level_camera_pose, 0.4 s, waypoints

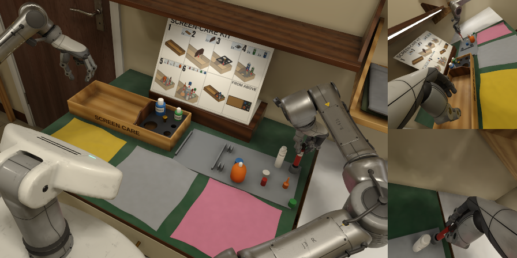R 415 685 730, 0 100 0, 93 0 37, 9, tips 16 36 134, 27 62 136, 7 60 135, -11 46 61. L -348 610 947, 0 100 -1, -99 0 -12, 35, tips 14 -25 134, 25 -76 135, 7 -76 135, -11 -43 71. Base. Camera 800, 6 65 76, 100 -9 0
R604671433500600500593500537009t500500500i500500500m500500500r500500500 L413652487500600499401500488035t500500500i500500500m500500500r500500500 B500500500

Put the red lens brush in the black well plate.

R597658429500600500593500537000t501512497i498491497m500496498r499501499
